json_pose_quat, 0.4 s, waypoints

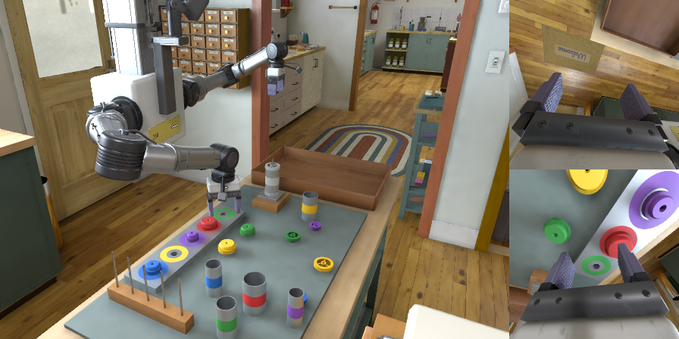R 417 -209 919, 0 0 -100, -83 -56 0, 71. L 345 517 1136, 0 0 -100, 0 -100 0, 94. Base. Camera 878 -1160 1513, -32 86 -40, 93 36 0
{"right": {"position": [0.417, -0.209, 0.919], "rotation": [0.000, 0.884, -0.467, 0.000], "gripper": 0.071}, "left": {"position": [0.345, 0.517, 1.136], "rotation": [0.000, -1.000, 0.000, 0.000], "gripper": 0.094}, "base": [0.000, 0.000, 0.000]}

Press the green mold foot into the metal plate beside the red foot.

{"right": {"position": [0.487, -0.195, 0.897], "rotation": [0.001, 0.926, -0.379, 0.004], "gripper": 0.065}, "left": {"position": [0.345, 0.517, 1.135]}}
